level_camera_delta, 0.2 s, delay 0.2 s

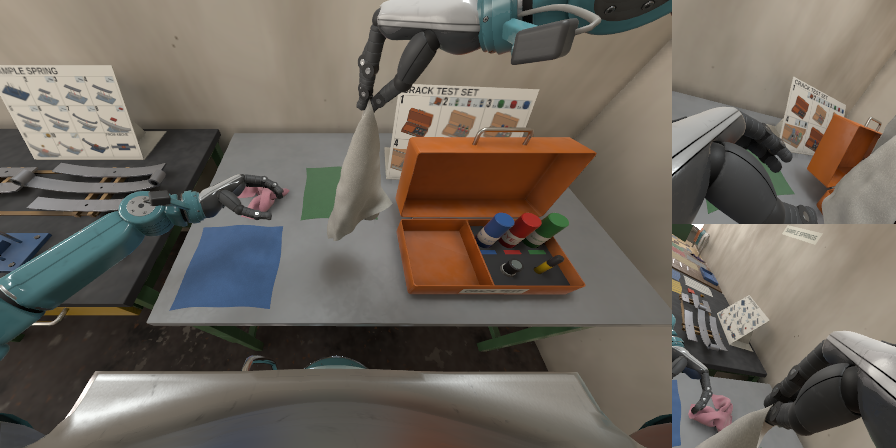R 43 147 309, -38 91 15, -68 -39 63, 0, tips 13 40 125, 22 48 125, 4 49 125. L -140 367 320, 94 28 -20, -22 3 -97, 50, tips 15 -14 125, 21 -80 125, 4 -79 125. Base. Head 0 54. Camera 1399, 0 81 58, 100 0 0

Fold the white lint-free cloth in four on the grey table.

R496500491502473500501t504523491i498485493m500494497 L499496511498506499500t500500500i500500500m500500500
